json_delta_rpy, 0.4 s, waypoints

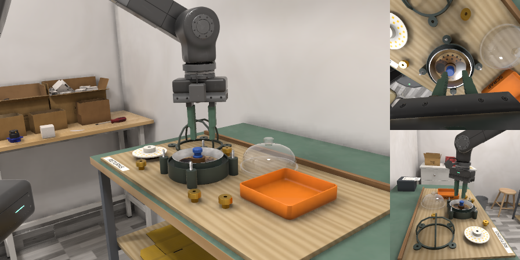R 564 146 100, 1 1 -100, 99 -11 0, 30. Camera 616 -608 298, -9 97 -24, 100 8 -5

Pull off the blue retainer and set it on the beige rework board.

{"arm": {"position": {"x": -12.3, "y": -1.5, "z": -2.0}, "rotation": {"roll": -0.1, "pitch": 0.3, "yaw": 0.1}}}
